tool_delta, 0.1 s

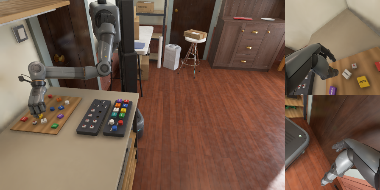R -395 900 1676, 23 97 8, -90 25 -35, 96, tips 17 -13 122, 29 106 123, 6 107 125, -18 107 121. L -522 578 650, 0 100 -1, -17 1 99, 14, tips 17 -25 124, 25 -67 125, 6 -44 75, -13 -40 67. Base. Camera 1468, 0 58 82, 100 -1 0

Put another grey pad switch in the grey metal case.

R500500500 L535507516500501501500t500500500i500500500m500499499r500500500 B500500500
